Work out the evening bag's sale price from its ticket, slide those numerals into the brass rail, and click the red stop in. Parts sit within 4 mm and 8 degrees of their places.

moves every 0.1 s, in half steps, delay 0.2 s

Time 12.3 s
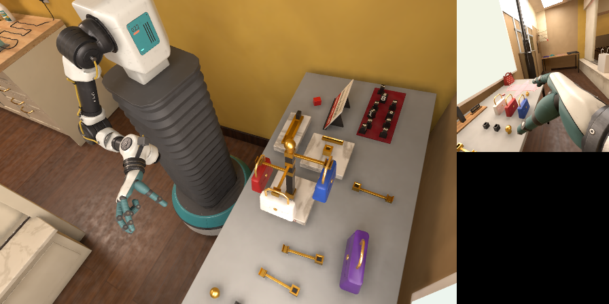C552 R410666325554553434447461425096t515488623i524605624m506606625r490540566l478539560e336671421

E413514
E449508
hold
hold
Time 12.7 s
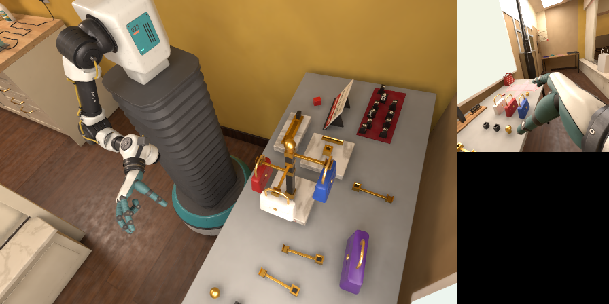C552 R410666325554553434447461425096t515488623i524605624m506606625r490540566l478539560e336671421

hold
hold
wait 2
R506492494502500502500t500506501i500491501m500493500
R510486484504500506500t500512501i500485501m500488500
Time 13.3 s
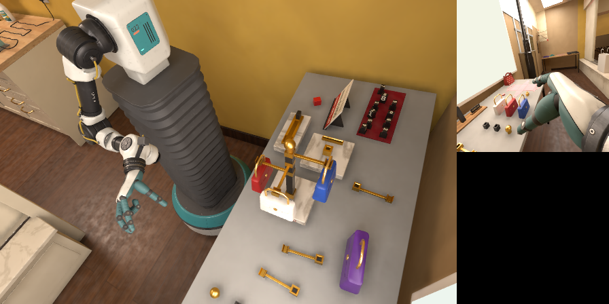C552 R410666325554553434447461425096t515488623i524605624m506606625r490540566l478539560e336671421

R517476468510500510500t500513501i500486501m500488500
R523468454514500516500t500513500i500489500m500488500
R529456442518500522500t500512500i500489500m500488500
R531450435522500524500t500513500i500490500m500488500
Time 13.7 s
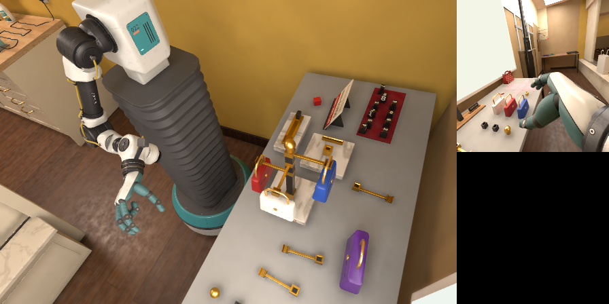C552 R412662319551560438449462422074t515502624i524589626m506593625r490540566l478539560e342672414

R533444435526498526500t500513500i500489500m500488500
R531442439528496526500t500511500i500488500m500488500
R525442444526494526500t500510500i500489500m500488500
R521442450526494524500t500509500i500494500m500495500
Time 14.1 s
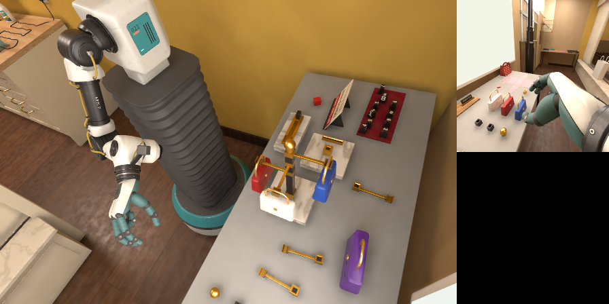C552 R418653306540577450456468416045t515517624i524575626m506578625r490540566l478539560e359669395

R515446458524494520500t500502500i500496500m500495500
R511454468520494516500t500503500m500497500
R506466480512494512500t500503499i500496499m500497499
R502478490508496506500t501517496i499491498m500492497r500500498l501500498
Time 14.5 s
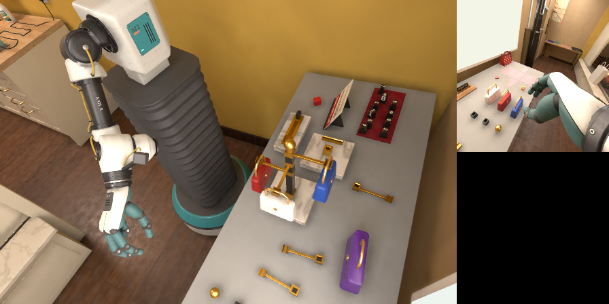C552 R421644297531589466464478409031t515523624i524568626m506570625r490540566l478539560e373660380

R500488498t500505499i500498499m500497499r501500500l501500500
R500492502t501512497i499495499m500493499r500500498l500500498
Rt499492502i501506501m500504502r500500501l500500501
hold
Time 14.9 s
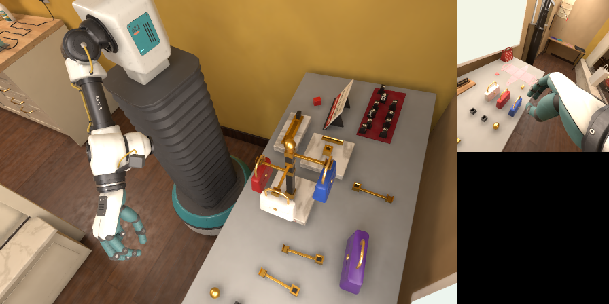C552 R421641296529591470466481408015t515533622i523563624m506564624r490540565l479539559e375657376

hold
Rt500496501
hold
R500494504
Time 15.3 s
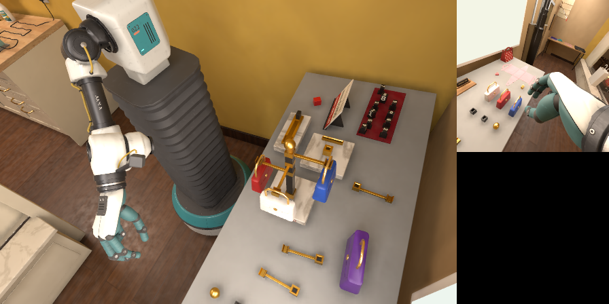C552 R421641296529591470466480408027t515526624i524568625m506568625r490540566l479539560e375657377

R500494506
hold
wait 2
B500500501
B501500506
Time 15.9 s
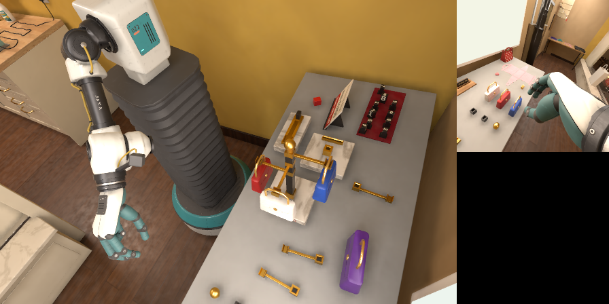C552 R421641296529591470466480408027t515526624i524568625m506568625r490540566l479539560e375657377

B502499513
R502496502500500502500 B503499520
B504499526
B505499532
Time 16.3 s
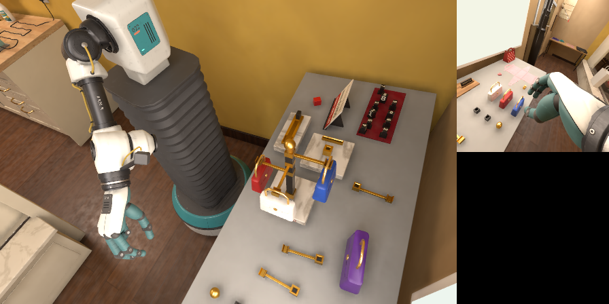C552 R427641297530591471470480407027t515526624i524568625m506568625r490540566l479539560e379657375

B506498539
B507498545
B508497550
B509497556
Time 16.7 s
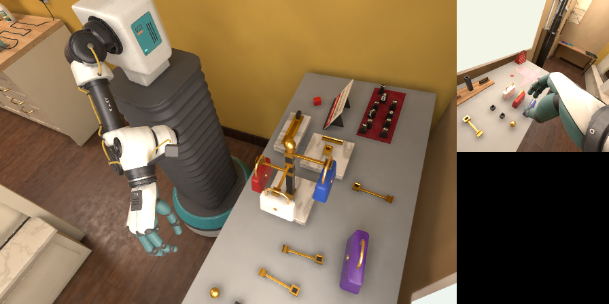C552 R448641299532591475480480404027t515526624i524568625m506568625r490540566l479539560e391657372

B510497561
B511497566
B511497570
B512497572
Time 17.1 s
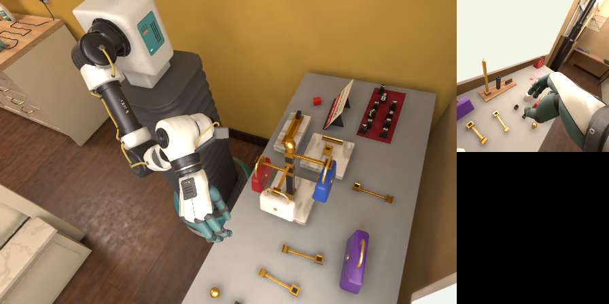C552 R480641307536591481498480402027t515526624i524568625m506568625r490540566l479539560e411657369

B512497577
B513497580
B513497582
B514497584
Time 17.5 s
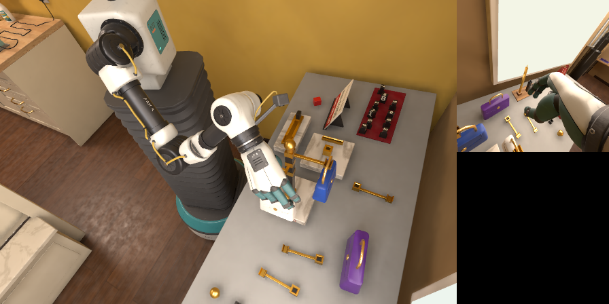C552 R517641326540591489520480404027t515526624i524568625m506568625r490540566l479539560e436657370

B513496585
B513496585
B514497586
B514497586
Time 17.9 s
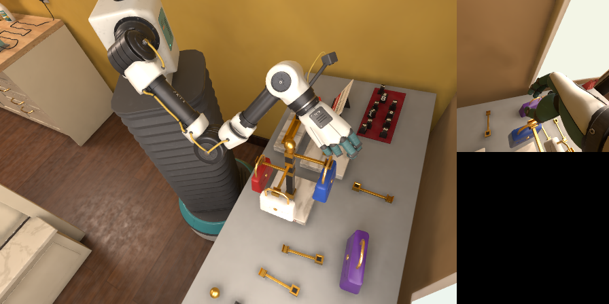C552 R553641356541591500543480412027t515526624i524568625m506568625r490540566l479539560e463657378

B514496585
B513496583
B513497581
B512497578
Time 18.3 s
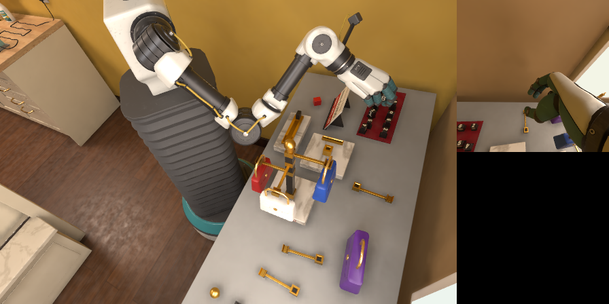C552 R580641394540591510564480426027t515526624i524568625m506568625r490540566l479539560e487657393

B512497576
B512497572
B511497569
B510497564
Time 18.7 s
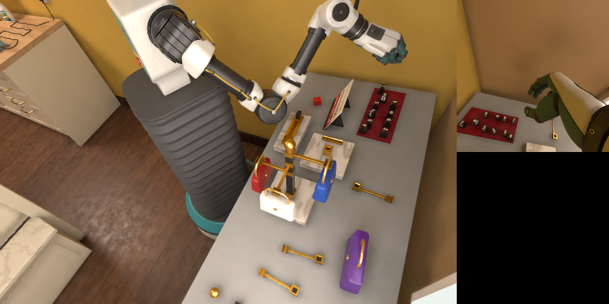C552 R595641433536591519579480442027t515526624i524568625m506568625r490540566l479539560e505657411

B509497559
B509498553
B508498548
B507498543
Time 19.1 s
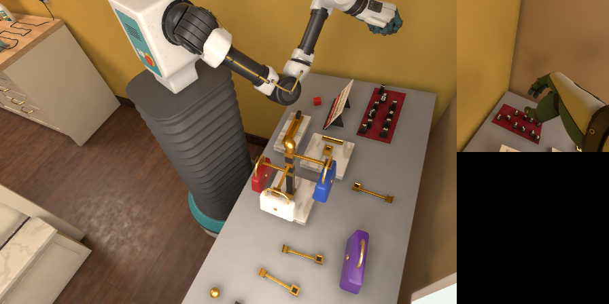C552 R600641465532591525588480458027t515526624i524568625m506568625r490540566l479539560e516657428

B505498537
B505499530
B504499524
B503499517
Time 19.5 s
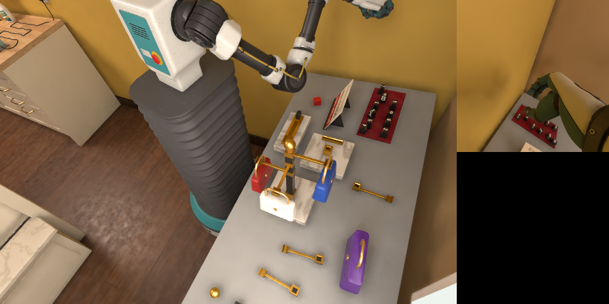C552 R601641486529591528593480468027t515526624i524568625m506568625r490540566l479539560e521657439

B501499510
hold
hold
hold
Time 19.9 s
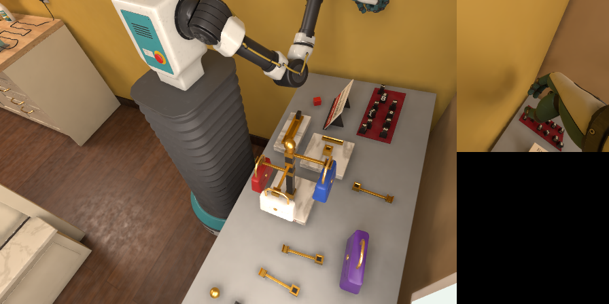C552 R600641493528591529594480471027t515526624i524568625m506568625r490540566l479539560e522657443

hold
hold
R500506498498498500500
R502518492496496502500
R509538482492492502500
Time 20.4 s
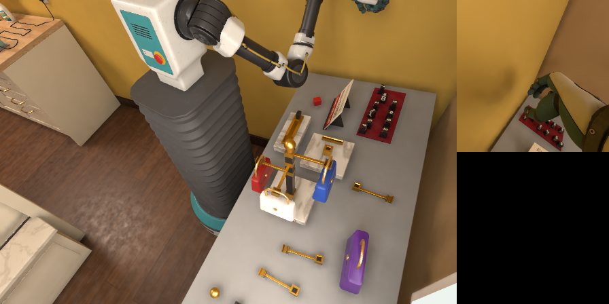C552 R600641492528591530594480471027t515526624i524568625m506568625r490540566l479539560e522657442

R513556474488488504500
R517576465486482506500
R519586457484480507500
R520592451484478507500
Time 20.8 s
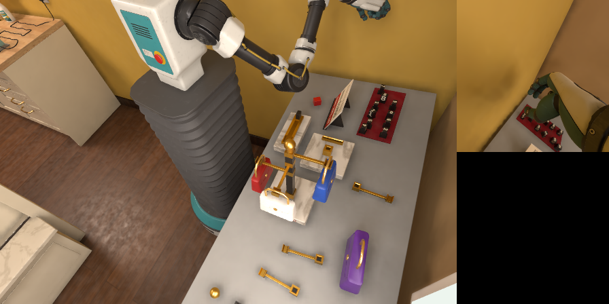C552 R603651488525594525596481479027t515526624i524568625m506568625r490540566l479539560e522658432

R518590451484478507500
R516590446484478507500
R512588444484478507500
R510588440486478508500
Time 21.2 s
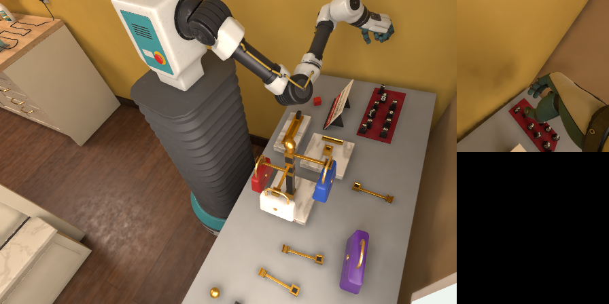C552 R607670478516597517599485495027t515526624i524568625m506568625r490540566l479539560e522655415

R506586438488478508500
R504584436488480508500
R500584434488480508500
R494584432488480508500
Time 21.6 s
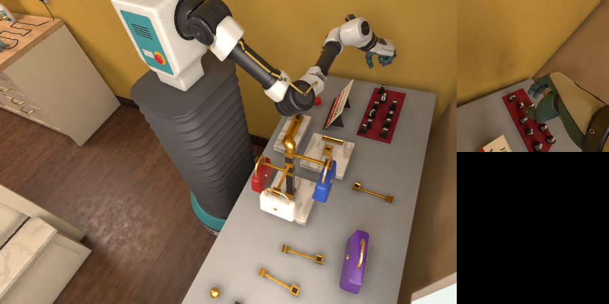C552 R609688466508599509599491512027t515526624i524568625m506568625r490540566l479539560e520651402

R488582434490480506500
R484570441492482506500
R484558449494484506500
R487540466496490504500
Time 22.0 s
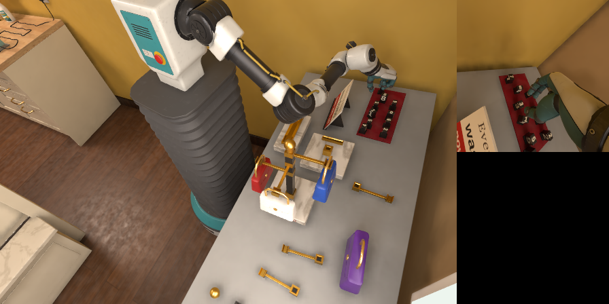C552 R607705452503600502596497526027t515526624i524568625m506568625r490540566l479539560e518648394

R491524478498494502500
R494510492
hold
hold
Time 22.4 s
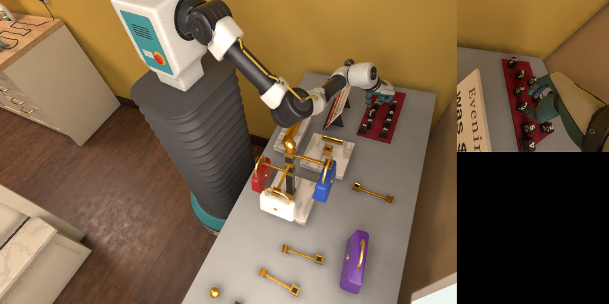C552 R605713445500600500595500533027t515526624i524568625m506568625r490540566l479539560e517647392

hold
R498496502
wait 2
R500506500
R500514498
R500524496
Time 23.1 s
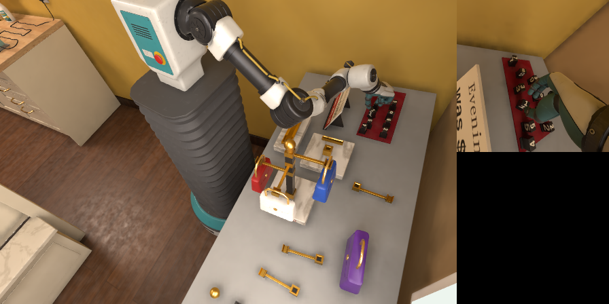C552 R605714445500600500595500533027t515526624i524568625m506568625r490540566l479539560e517648392

R500528496
R500532496
R500532500
R498528500
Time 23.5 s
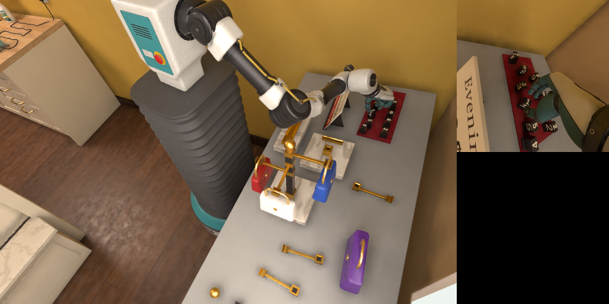C552 R605718444500600500595500533027t515526624i524568625m506568625r490540566l479539560e515651394

R498522502
R498510502
hold
hold
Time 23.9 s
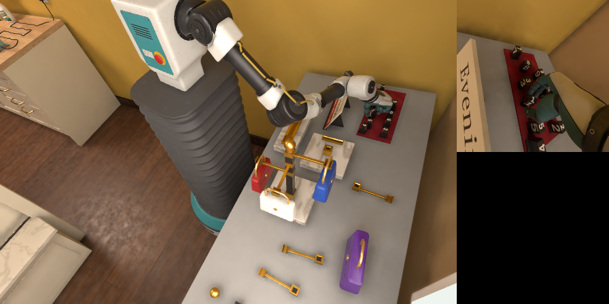C552 R606725444500600500595500533027t515526624i524568625m506568625r490540566l479539560e514655399

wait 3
R500496500
hold
hold
R498496502
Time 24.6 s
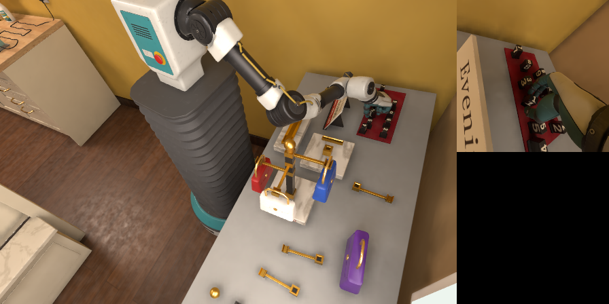C552 R606725444500600500595500533027t515526624i524568625m506568625r490540566l479539560e514655399

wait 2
Rt500506500i500495500m500495500
hold
Rt500506500i500495500m500495500
Rt500505500i500495500m500495500
Rt500504500i500495500m500495500
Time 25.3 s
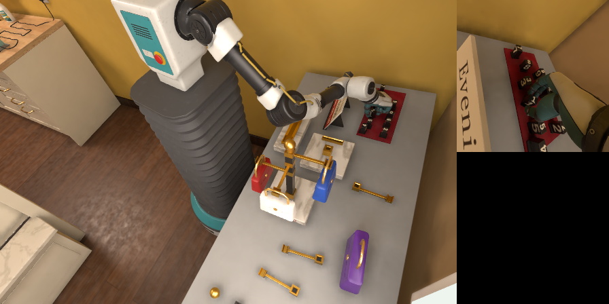C552 R606725444500600500595500533018t515530624i524564625m506564625r490540566l479539560e514655399

Rt500505500i500495500m500495500
Rt500504499i499499499m500498499
Rt501509497i499497499m500497498r500500498l500500498
Rt502515494i498494497m500494496r500500497l501500497
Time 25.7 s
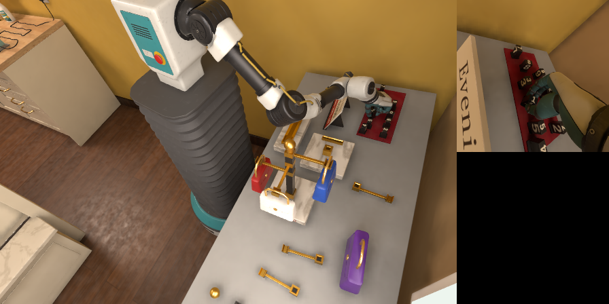C552 R606725444500600500595500533013t515532625i524560626m506560626r490540566l479539560e514655399

hold
R498490502t501514496i499492498m500492497r500500497l501501497
R498480502t501514496i499492498r500500497
R500462502l500500498
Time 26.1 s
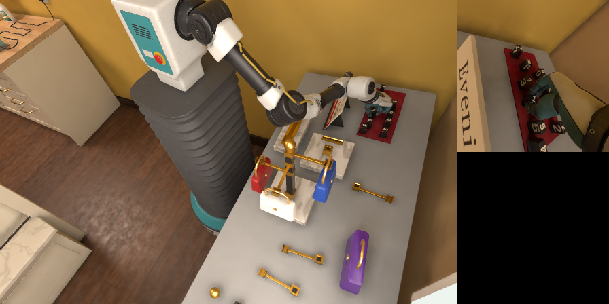C552 R606725444500600500595500533011t515534624i523561625m506560625r490540563l479539557e514655399

R498448500r500500497l500500498
R498432502
R496424504498502500500r500501497l500501498
R491416518496508500500
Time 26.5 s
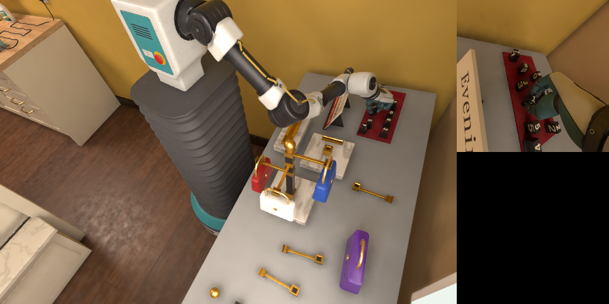C552 R606717444500600500595500533011t515534624i524560626m507560625r490540560l479540554e516649393

R479406535492520500500
R464402549488530498500r500501498l500501498
R452402552488538496500
R442414546492538494500
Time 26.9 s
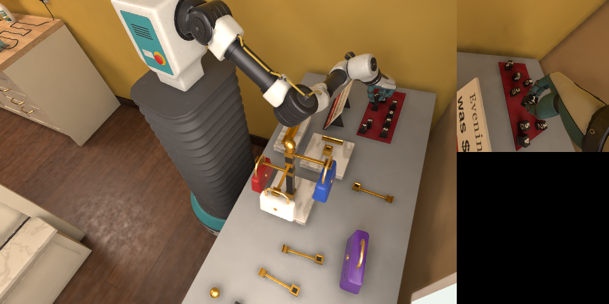C552 R603701448500600497597500524011t515534624i524560626m507560625r490541558l479541552e520642389

R439428538494534494500r499502499
R445446526496526496500
R459464517498518498500
R476480509500510500500
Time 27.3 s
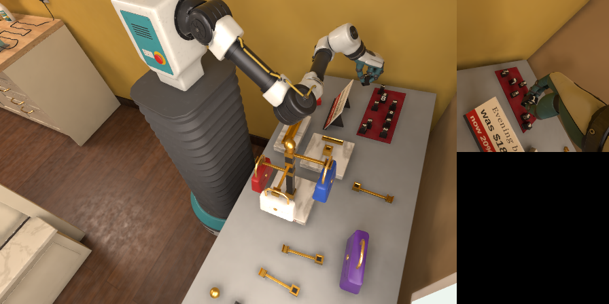C552 R593685456503600491600497500011t515534624i524560626m507560625r490542556l478542551e518650396

R490490506500506500500
hold
R498498502
hold
